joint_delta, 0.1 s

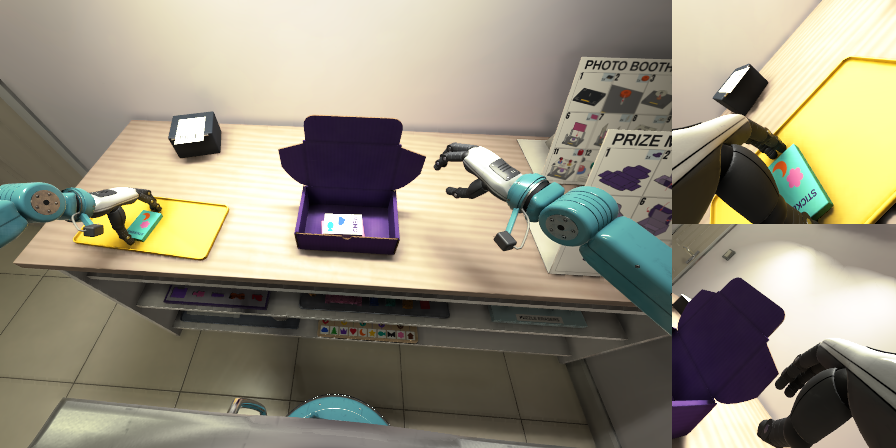R joints 34 51 -38 107 51 -20 4, 573 -186 160, 50 36 -79, 64 46 62, 40, tips 15 19 125, 21 74 126, 4 74 125. L joints 31 68 -39 77 80 -35 -12, 509 504 17, 1 0 -100, -99 16 -1, 87, tips 15 4 124, 21 -98 126, 4 -99 125. Torso joints 279. Base. Head 5 54. Camera 152 5 564, 58 5 -81, 8 -100 0

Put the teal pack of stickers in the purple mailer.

R501499500500500499500500t500500500i500500500m500500500 L495505499504502498502475t500492500i500506499m500509501 B500500500 E500500
